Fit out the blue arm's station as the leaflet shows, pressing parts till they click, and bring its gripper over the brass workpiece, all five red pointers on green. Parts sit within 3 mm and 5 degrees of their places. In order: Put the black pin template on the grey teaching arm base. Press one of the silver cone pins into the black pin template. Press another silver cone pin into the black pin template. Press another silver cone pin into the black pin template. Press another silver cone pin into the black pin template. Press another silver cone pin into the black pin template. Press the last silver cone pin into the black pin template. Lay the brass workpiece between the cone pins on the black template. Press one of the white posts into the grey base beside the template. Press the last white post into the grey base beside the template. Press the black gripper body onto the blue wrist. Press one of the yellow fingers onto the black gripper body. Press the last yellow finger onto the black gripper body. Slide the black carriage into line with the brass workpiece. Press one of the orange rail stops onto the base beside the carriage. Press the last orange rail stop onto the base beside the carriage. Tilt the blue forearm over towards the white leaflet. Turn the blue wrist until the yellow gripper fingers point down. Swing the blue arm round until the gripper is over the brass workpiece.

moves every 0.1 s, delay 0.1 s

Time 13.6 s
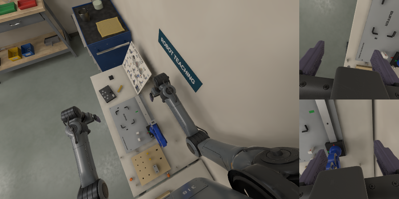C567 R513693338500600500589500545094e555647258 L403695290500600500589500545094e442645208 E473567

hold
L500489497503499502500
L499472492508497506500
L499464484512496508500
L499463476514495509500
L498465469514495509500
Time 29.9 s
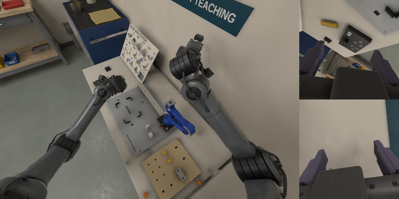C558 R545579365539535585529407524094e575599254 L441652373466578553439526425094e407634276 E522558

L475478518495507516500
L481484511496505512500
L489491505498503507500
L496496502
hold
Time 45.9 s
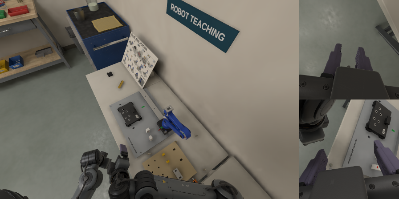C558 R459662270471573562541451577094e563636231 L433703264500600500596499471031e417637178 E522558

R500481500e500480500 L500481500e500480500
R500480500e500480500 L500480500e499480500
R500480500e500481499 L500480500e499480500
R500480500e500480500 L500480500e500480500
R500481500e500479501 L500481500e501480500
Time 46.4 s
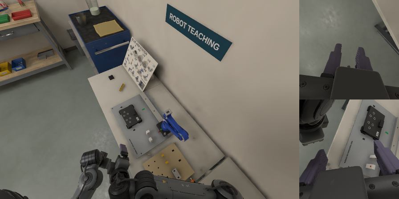C558 R458662270471573562541451577094e563636231 L433703264501600500596499471031e417637178 E522558

R500481500e500479501 L500481500e501480499
R500480500e500480500 L500481500e500480500
R500480500e500480500 L500481500e500480500
R500482500e500479501 L500482500e502480500
R500486500e502476505 L500485500e506480499
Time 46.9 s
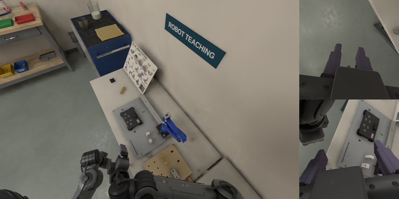C558 R458662270471573562541451577094e563635231 L433704264500600500596500471031e417637178 E522558

R500492500e502482505 L500491500e506486499
Re501493502 Le502494500
R500499500
hold
hold
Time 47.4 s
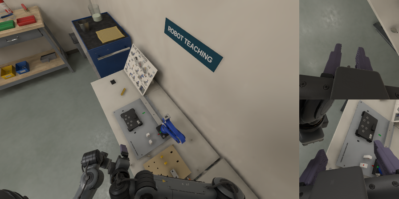C558 R458664270471573562541451577094e564633232 L433705264501600500596499471031e419636178 E522558

hold
B500499493
B498497477
B496495461
B495493452
B496494455
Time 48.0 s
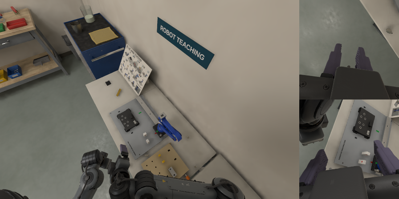C558 R458664270471573562541451577094e564633232 L433705264501600500596499471031e419636178 E522558

B497496468
B499498485
B499498486
B498496472
B497494457
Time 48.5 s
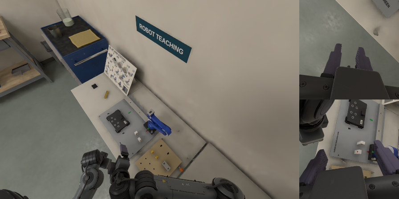C558 R458663270471573562541451577094e564633232 L432705264500600500596500471031e419636178 E522558

B497493452
B497494459
B498496476
B500498488
B500497481
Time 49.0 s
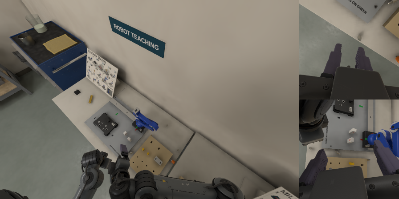C558 R459664270471573562541451577094e564633232 L433705264501600500596499471031e419636178 E522558

B498495465
B497493454
B498493454
B499494465
B499497482
